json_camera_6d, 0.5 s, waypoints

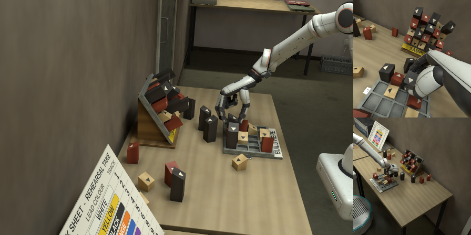R 233 9 1657, -6 98 18, -99 -8 9, 34, tips 22 36 176, 34 91 178, 9 91 177, -15 61 79, -31 60 72. Base. Camera 814, 6 -90 -44
{"arm": {"position": [0.233, 0.009, 1.657], "rotation": [-0.106, 0.168, -0.980, -0.992, -0.079, 0.094], "gripper": 0.034, "thumb": [0.022, 0.036, 0.176], "index": [0.034, 0.091, 0.178], "middle": [0.009, 0.091, 0.177], "ring": [-0.015, 0.061, 0.079], "little": [-0.031, 0.060, 0.072]}, "base": [0.000, 0.000, 0.000]}

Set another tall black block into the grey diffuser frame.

{"arm": {"position": [0.235, 0.009, 1.656], "rotation": [-0.108, 0.168, -0.980, -0.992, -0.079, 0.096], "gripper": 0.041, "thumb": [0.022, 0.031, 0.177], "index": [0.034, 0.094, 0.179], "middle": [0.009, 0.094, 0.178], "ring": [-0.015, 0.062, 0.079], "little": [-0.030, 0.059, 0.072]}, "base": [0.000, 0.000, 0.000]}
